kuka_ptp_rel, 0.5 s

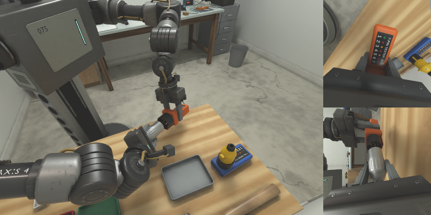R joints 87 41 -107 85 -31 49 -71, 541 -141 120, -23 84 -49, 58 -28 -77, 44. L joints 88 8 -93 87 -71 -13 63, 579 -7 87, 25 -22 -94, 93 -20 30, 46. Torso joints 638. Camera 733 -404 554, -33 63 -70, 91 40 -7

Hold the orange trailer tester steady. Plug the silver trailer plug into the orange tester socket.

R: PTP_REL {A1 -0.59, A2 -1.17, A3 0.65, A4 -0.29, A5 0.34, A6 -1.05, A7 0.83}
R: GRIP(33.9)
L: GRIP(35.5)
